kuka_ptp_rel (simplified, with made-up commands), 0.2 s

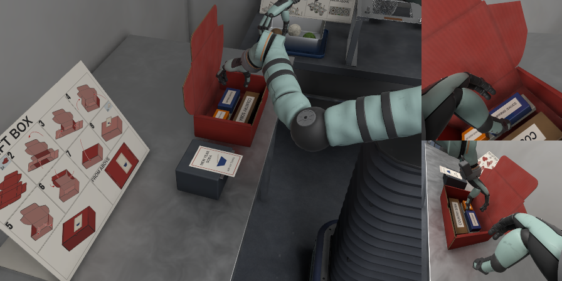R joints 38 69 -22 110 107 -71 22, 493 -243 980, -5 21 -98, 79 61 10, 49, tips 13 9 105, 17 70 105, 3 70 105. L joints 68 17 -54 81 52 -82 96, 577 -74 904, 3 -28 -96, -100 5 -5, 49, tips 13 -7 104, 18 -69 105, 3 -69 105. Torso joints 245. Base. Camera 363 893 1556, 21 -71 -67, -96 -28 -1

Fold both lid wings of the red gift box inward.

R: PTP_REL {A1 -0.26, A2 -1.40, A3 0.82, A4 -3.37, A5 0.09, A6 2.94, A7 2.70}
R: GRIP(48.7)
L: PTP_REL {A1 -2.06, A2 5.55, A3 2.15, A4 9.17, A5 2.19, A6 -2.68, A7 3.88}
L: GRIP(48.4)
L: SET_middle({middle_x 0.0, middle_y -1.2, middle_z 0.0})
